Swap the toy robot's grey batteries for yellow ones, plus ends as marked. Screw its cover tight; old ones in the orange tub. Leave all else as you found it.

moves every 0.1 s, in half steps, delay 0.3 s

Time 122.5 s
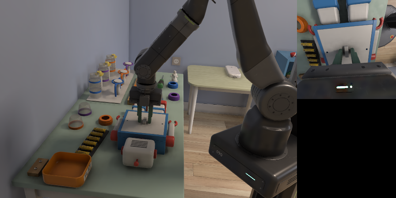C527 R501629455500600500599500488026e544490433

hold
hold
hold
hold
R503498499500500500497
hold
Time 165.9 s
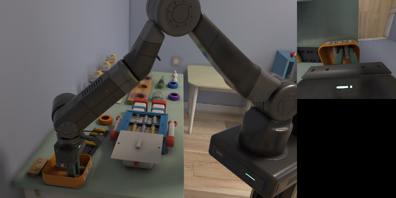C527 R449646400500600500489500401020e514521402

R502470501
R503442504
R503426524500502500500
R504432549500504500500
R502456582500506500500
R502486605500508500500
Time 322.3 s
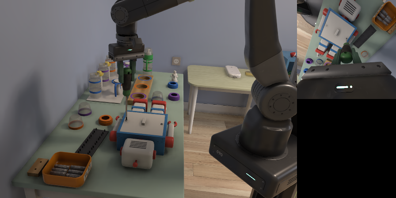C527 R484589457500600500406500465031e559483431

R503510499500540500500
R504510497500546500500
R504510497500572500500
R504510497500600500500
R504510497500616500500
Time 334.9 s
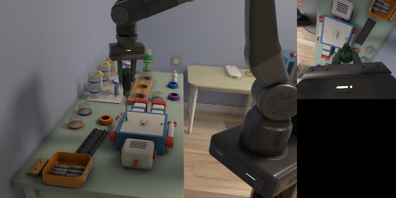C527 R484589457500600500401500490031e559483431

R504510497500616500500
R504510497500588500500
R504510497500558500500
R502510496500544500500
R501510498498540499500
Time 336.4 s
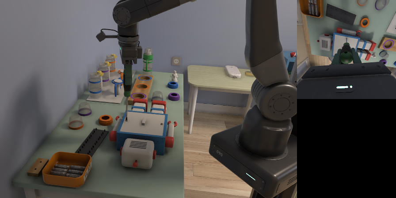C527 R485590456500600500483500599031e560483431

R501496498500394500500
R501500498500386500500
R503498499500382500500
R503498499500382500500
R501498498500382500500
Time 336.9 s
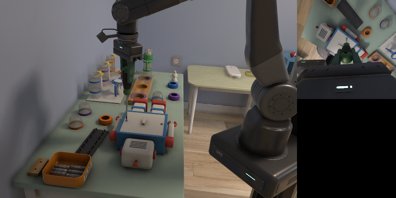C527 R484588456500600500426500567031e560482431

R501500498500382500500
R501500498500382500500
R502498496500382500500
R502498496500382500500
R501498498500382500500
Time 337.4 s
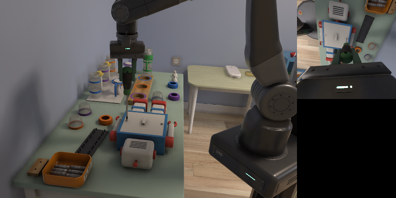C527 R484588456501600500406501466031e560482431

R501498498500382500500
R501498498500382500500
R501498498500382500500
R503498499500382500500
R503498499500382500500
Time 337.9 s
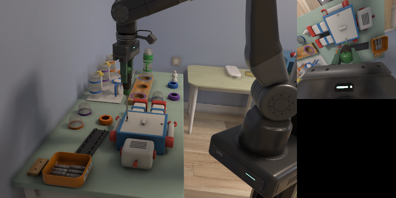C527 R484588455500600500486500401031e560482431

R503498499499382502500
R501500498499382502500
R503498499500382500500
R503498499502382501500
R503498499502390501500
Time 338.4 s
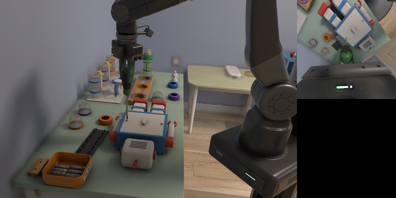C527 R484588455500600500581500441031e560482431

R503498499500430500500
R501498498500472500500
hold
hold
R503506499
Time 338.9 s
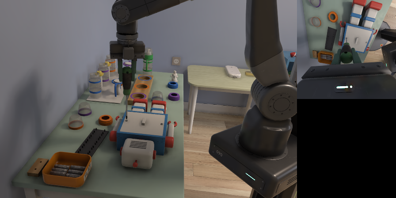C527 R484588455500600500597500522031e560482431

R503512499500508500500
R503514499500550500500
R500510500500594500500
R500508500500614500500
R499508502498620499500
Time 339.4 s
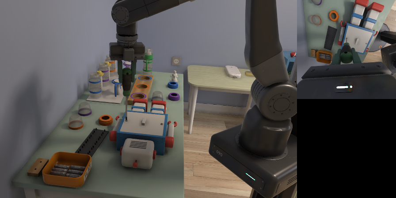C527 R484590455500600500599500517031e560483431

R499508502500622500500
R500508500500622500500
R502508501500622500500
R502508501500614500500
R502508501500574500500
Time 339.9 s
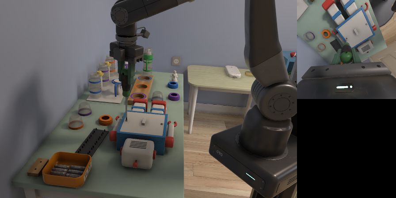C527 R483590456500600500564500423031e559483431

R502508501500530500500
hold
hold
hold
R503504499500498500500
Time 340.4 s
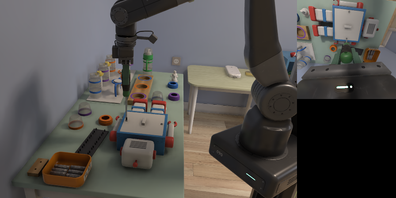C527 R483590456500600500506500400031e559483431

R503500499500494500500
R503498499500494500500
hold
hold
R503494499500500500508
R503488499
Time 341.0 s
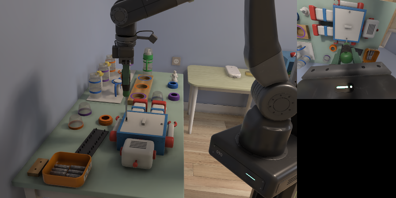C527 R483590456500600500509500400031e559483431

R503484499
R501486498
R501488498
R503484504
R508464520500506500500
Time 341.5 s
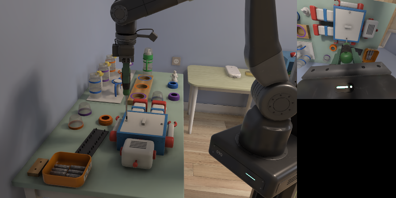C527 R484587456500600500509500400031e560482431

R514446541500516500500
R525456578500532500500
R534476608502542501500
R537490623500548500500
R539490624500548500500
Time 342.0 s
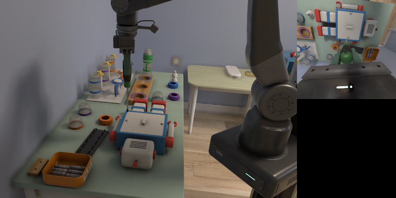C527 R485579463500600500501500400031e564481434

R537490623502548501500
R537490623503548499500
R537490623503548499500
R537492623502548501500
R537494623505548503500
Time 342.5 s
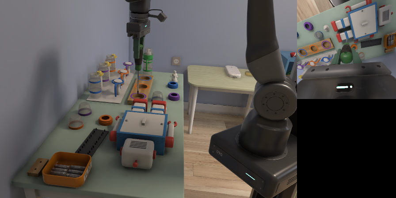C527 R495576495499600500458500409031e563483445

R537500623510544503500
R536508625515542506500
R535514627520540506500
R535518627521538507500
R535518627521538507500
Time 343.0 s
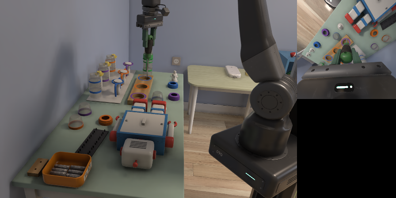C527 R504575529498600504424502435031e561488460

R535518627523538508500
R535518627523538508500
R536516625523538508500
R535516627524538506500
R535516627524538506500
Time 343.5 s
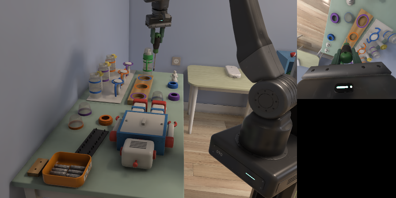C527 R514580563497597523406505467031e559495475

R534522621523536508500
R530540603521532507500
R523562577521526504500
R510582541517514502500
R502594510512504502500
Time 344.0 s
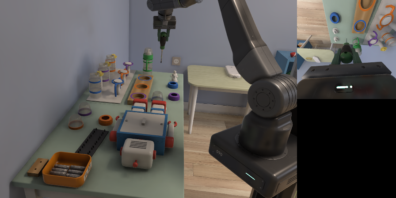C527 R524586597503591542400502502031e557508492

R497596489507500499500
R495594479
R491582461487500502500
R492570442471500503500
R493566435461500505506
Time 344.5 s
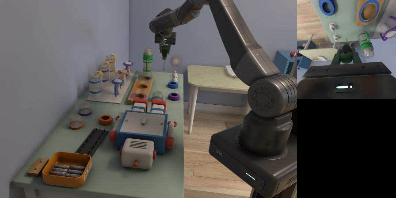C527 R526609604506586551401500512031e553517499

R492570437459500506500
R494572447461500505500
R495570454464498504500
R496566464469500504500
R498562474474500502500
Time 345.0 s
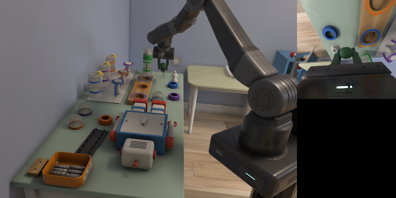C527 R524629590503597526401500512032e550524502

R499554481480500503500
R498544486485500503500
R500524491
hold
hold
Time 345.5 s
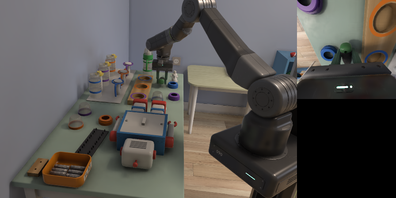C527 R523646583500600503401500512032e548535509

hold
hold
hold
R499498497
R497498496
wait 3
R500498500500500500511
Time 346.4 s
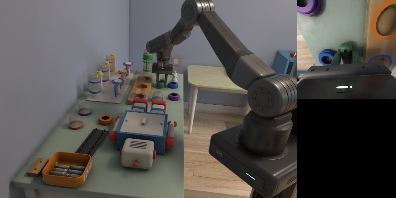C527 R523648582500600501401500512031e548536509

hold
hold
hold
hold
hold
R499472497
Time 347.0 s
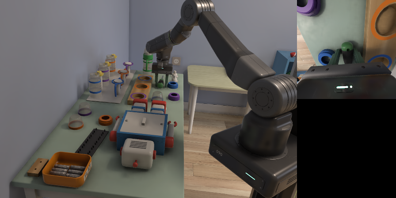C527 R523648582500600501401500512042e548536510

R499442497
R501412498
R502400496
R501394498
R499402497
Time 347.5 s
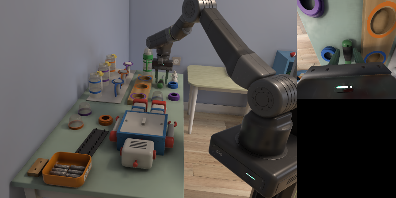C527 R523637582500600501401500512042e550530507

R499438497
R499476497
hold
hold
R501500498
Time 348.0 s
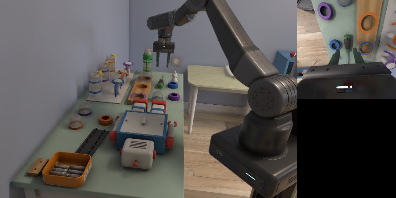C527 R523618582500600501401500512042e553521502

hold
R501500498
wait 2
R518470469500500500540
R536440440500500500540
R543420426500500500540
R542426427498500499540
R535438442500500500540
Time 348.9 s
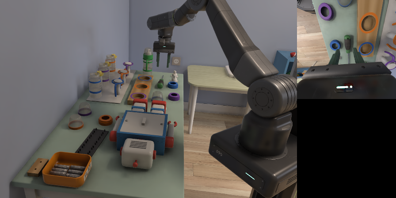C527 R525615578500600500401500512042e556513497

R526454455500500500540
R513476475498500499531
R503492490
hold
R501498498
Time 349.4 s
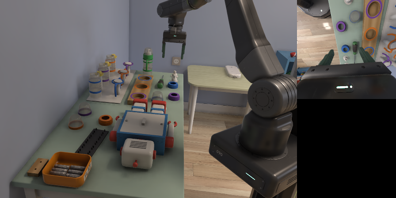C527 R535599563500600501401500512082e564499484

hold
hold
hold
hold
hold
R499498497
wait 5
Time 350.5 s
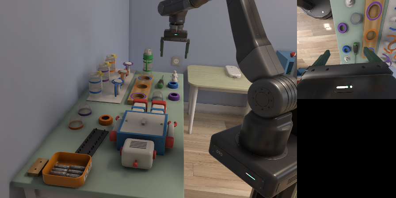C527 R535598563500600500401500512110e564499485

hold
hold
hold
R500498496
hold
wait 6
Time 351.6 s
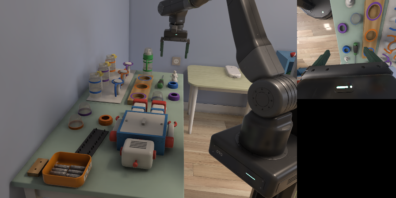C527 R535598563500600500401500512110e564499484

hold
hold
hold
hold
hold
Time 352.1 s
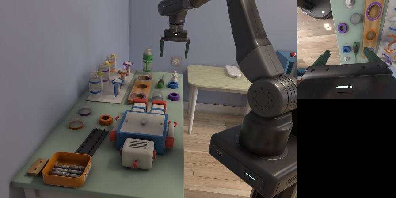C527 R535598563500600500401500512110e564499484

done
